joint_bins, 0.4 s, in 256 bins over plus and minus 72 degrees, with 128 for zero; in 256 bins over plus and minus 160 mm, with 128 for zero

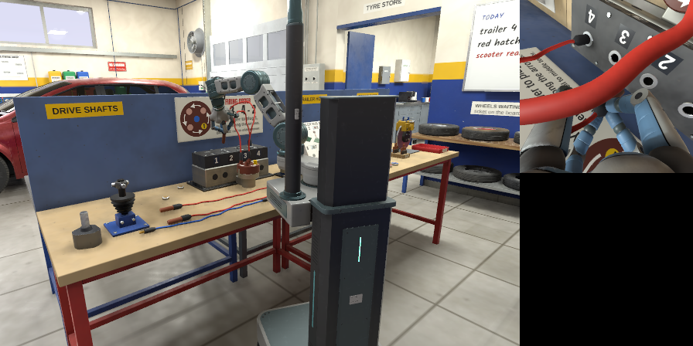R joints -25 -18 31 75 50 42 -96, 713 264 277, 59 -22 -78, 1 96 -26, 14, tips 0 -22 154, 12 0 150, 0 11 151, -21 0 155. Torso joints 578. Base. Camera -1020 535 500, 93 -25 -26, -26 -96 -1

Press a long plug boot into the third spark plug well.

135 130 124 135 123 132 110 0 128 126 130 130 128 131 127 130 131 126 127 132 128 128 128 128
